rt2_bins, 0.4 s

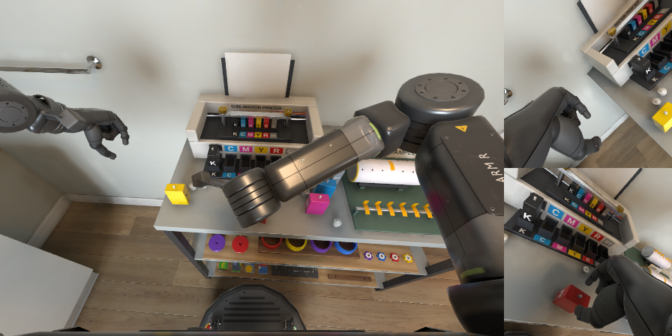R 339 -17 103, 0 0 -100, 94 -33 0, 23, tips 15 21 125, 15 73 126, 7 44 74, -10 40 66, -21 39 60. L 441 343 192, 0 -1 -100, -96 27 -1, 21, tips 15 -22 124, 15 -72 126, 7 -44 74, -10 -40 66, -21 -39 59. Base. Head 0 50. Camera 80 3 562, 62 0 -78, 0 -100 0

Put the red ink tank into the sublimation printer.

0 128 128 106 128 128 129 194 128 128 128 128 128 128 128 128 128 128 128 128 128 128 128 128 128 128 128 128 128 200 128 128 128 128 128 128 128 128 128 128 128 128 128 128 128 128 128 128 128 128
